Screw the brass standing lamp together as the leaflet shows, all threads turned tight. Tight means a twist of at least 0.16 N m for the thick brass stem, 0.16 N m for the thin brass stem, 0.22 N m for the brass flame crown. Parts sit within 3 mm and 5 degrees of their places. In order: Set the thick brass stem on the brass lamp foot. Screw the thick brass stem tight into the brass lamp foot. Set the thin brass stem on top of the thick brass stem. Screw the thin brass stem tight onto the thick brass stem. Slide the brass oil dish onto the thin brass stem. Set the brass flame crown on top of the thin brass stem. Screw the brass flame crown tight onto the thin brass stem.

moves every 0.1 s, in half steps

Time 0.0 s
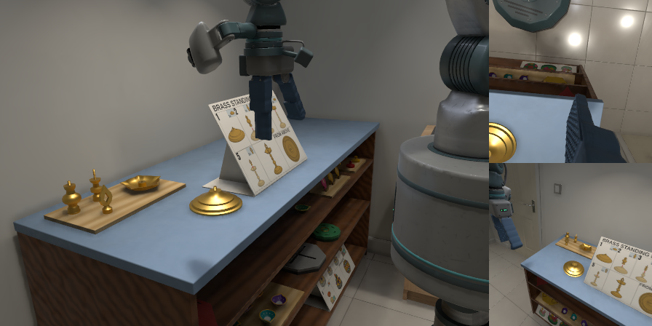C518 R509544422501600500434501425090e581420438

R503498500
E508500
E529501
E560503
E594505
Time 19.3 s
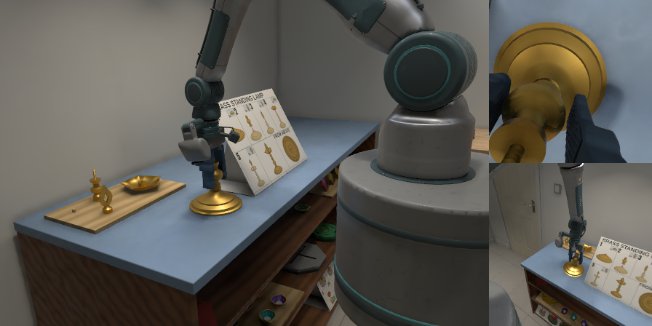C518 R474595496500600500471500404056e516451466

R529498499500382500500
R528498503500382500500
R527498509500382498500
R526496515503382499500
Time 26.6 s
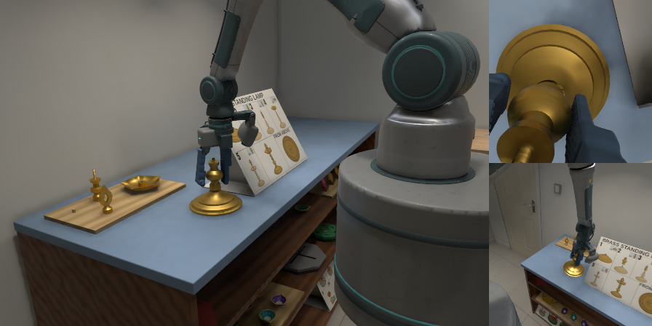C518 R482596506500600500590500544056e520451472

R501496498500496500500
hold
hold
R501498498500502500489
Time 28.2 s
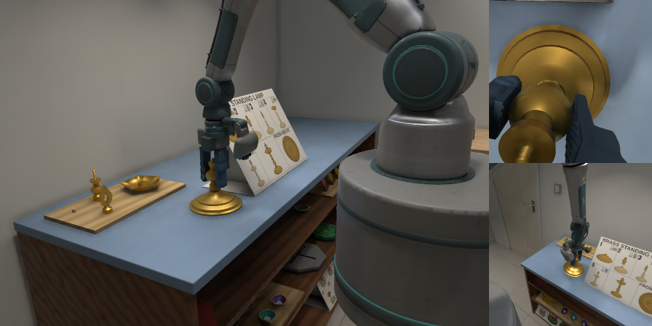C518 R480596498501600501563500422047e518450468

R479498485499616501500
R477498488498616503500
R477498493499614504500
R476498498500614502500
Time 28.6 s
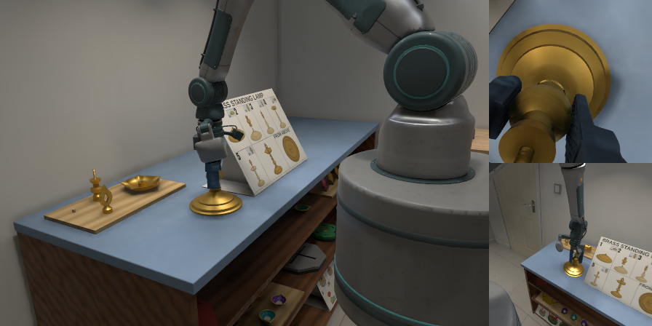C518 R476596497501600500485500401047e516451467

R476498503500616502500
R477498508499616502500
R481496512499616503500
R484498515500616503500
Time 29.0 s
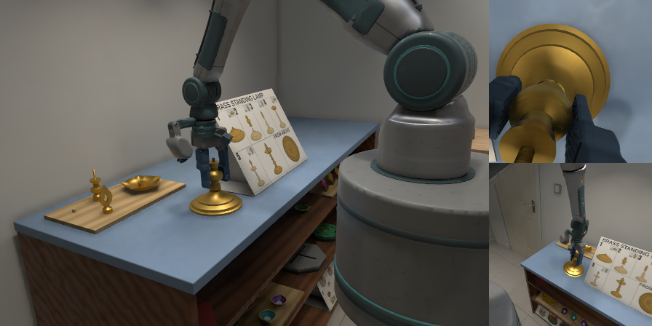C518 R471596500500600500417500444047e515453467

R489498519500616503500
R493498521499614502500
R498498520499606502500
R503498516500592500500
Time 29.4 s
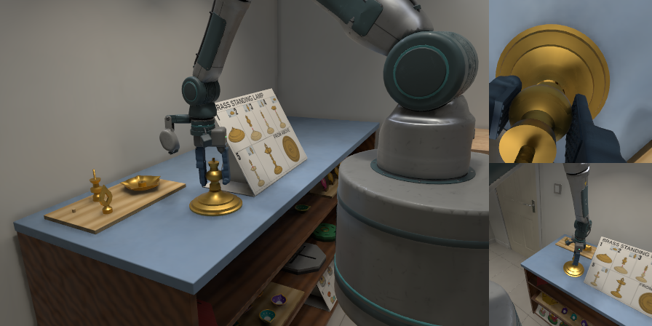C518 R470596503500600499400500510047e515454469

R503498510502556500500
R501498504502522501500
hold
R499498498
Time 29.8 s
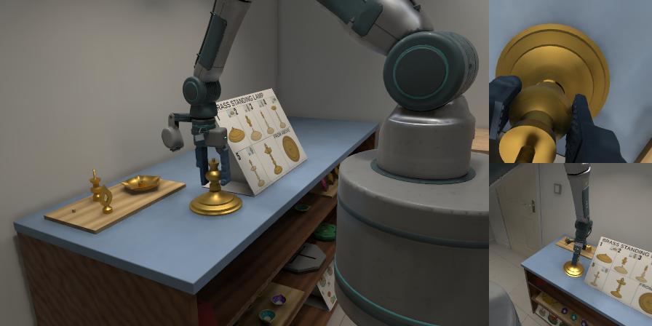C518 R471596505500600500406500535047e515455470

R499498498500498500509
R499498498500500500500
R499498498500496500500
R499498492500472500500
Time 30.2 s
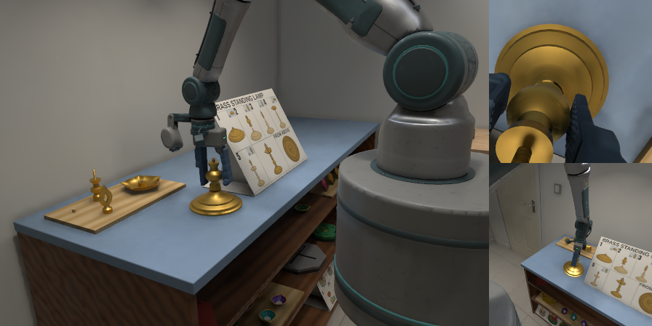C518 R470596505500600500405500532056e515455470

R495496487500442500500
R496496478500412500500
R500498474502392500500
R506498472502384500500
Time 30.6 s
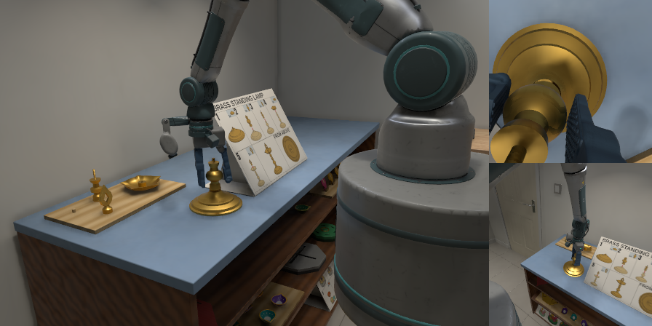C518 R470596500500600500405500468056e514454468

R512498474500382500500
R519496478500382500500
R523498482500382500500
R526498487500382500500
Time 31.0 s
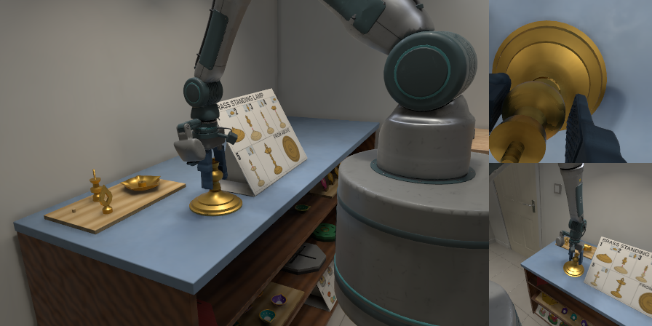C518 R473596496500600500461500408056e515451466

R530498492499382498500
R531496499500382500500
R530496503500382500500
R529498509502382498500
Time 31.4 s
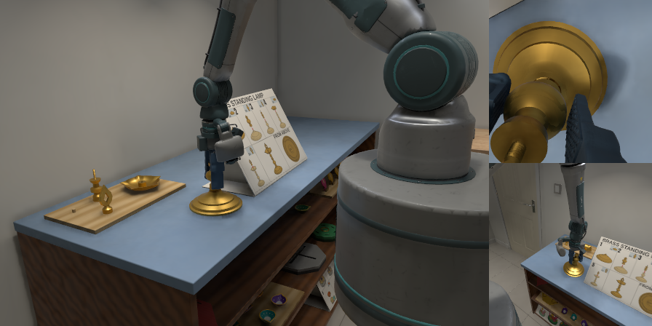C518 R479596496500600500542500409056e518450467

R526498515503382499500
R521498519501382498500
R516498523501382499500
R510498525502382499500
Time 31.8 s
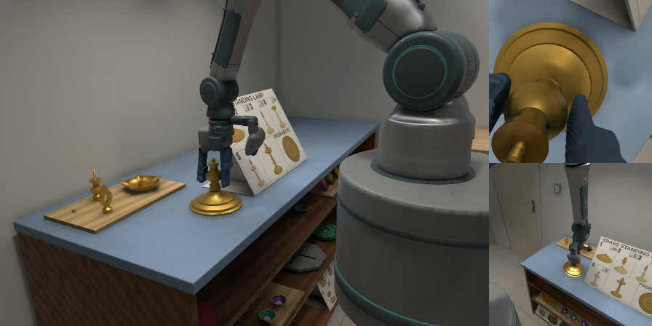C518 R483596501500600500596500471056e520449469

R505498526500384500500
R496498523500392500500
R492498518502406500500
R492496511502442500500
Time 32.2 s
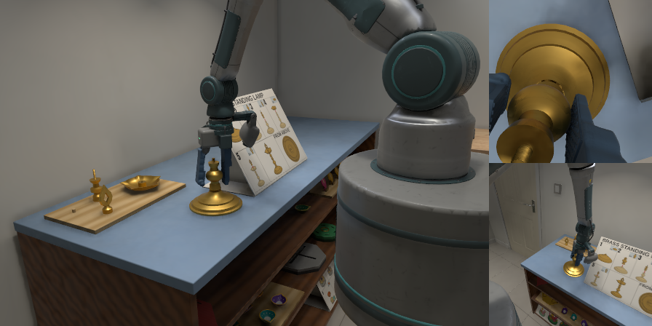C518 R482596505500600500593500536056e520451471

hold
hold
hold
R503498499500500500489
hold
